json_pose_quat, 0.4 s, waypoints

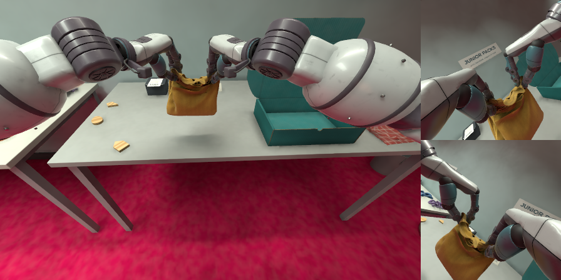R 783 -61 293, 54 24 -81, 74 33 59, 0, tips 21 42 155, 29 61 154, 6 63 155. L 788 60 298, 52 -28 -80, -71 39 -59, 1, tips 22 -48 152, 30 -69 154, 6 -69 154. Base. Head -5 42. Camera 247 -7 491, 74 -7 -67, -9 -100 0
{"right": {"position": [0.783, -0.061, 0.293], "rotation": [0.168, 0.517, 0.798, 0.260], "gripper": 0.000, "thumb": [0.021, 0.042, 0.155], "index": [0.029, 0.061, 0.154], "middle": [0.006, 0.063, 0.155]}, "left": {"position": [0.788, 0.060, 0.298], "rotation": [0.162, -0.485, 0.816, -0.268], "gripper": 0.001, "thumb": [0.022, -0.048, 0.152], "index": [0.030, -0.069, 0.154], "middle": [0.006, -0.069, 0.154]}, "base": [0.000, 0.000, 0.000], "head": [-0.089, 0.734]}

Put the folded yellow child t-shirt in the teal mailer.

{"right": {"position": [0.783, -0.062, 0.293], "thumb": [0.025, 0.079, 0.141], "index": [0.029, 0.043, 0.146], "middle": [0.007, 0.053, 0.149]}, "left": {"position": [0.788, 0.060, 0.297], "rotation": [0.163, -0.485, 0.817, -0.267], "gripper": 0.000, "thumb": [0.025, -0.071, 0.143], "index": [0.029, -0.053, 0.147], "middle": [0.006, -0.060, 0.150]}, "base": [0.002, -0.034, 0.002], "head": [-0.090, 0.732]}
